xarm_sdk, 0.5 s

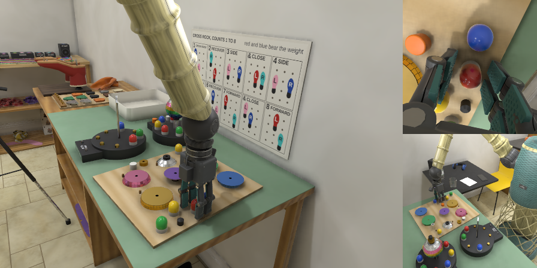R 632 -459 853, 0 0 -100, -1 -100 0, 45. Camera 214 -872 1305, 66 64 -39, 71 -70 5
arm.set_servo_cartesian([631.5, -459.3, 852.7, -180.0, -0.1, -0.5])
arm.set_gripper_position(345)

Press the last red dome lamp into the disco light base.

arm.set_servo_cartesian([631.7, -458.6, 854.1, -180.0, -0.1, -0.5])
arm.set_gripper_position(0)
